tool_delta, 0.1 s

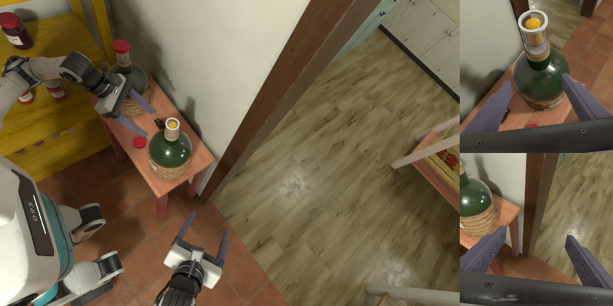R 120 715 96, 33 64 69, 90 0 -43, 100. L -100 760 442, 66 74 -11, -16 0 -99, 84. Camera 1058, 23 88 41, 97 -25 0

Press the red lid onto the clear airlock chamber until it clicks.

R500500500500500500500 L453493522504500496500
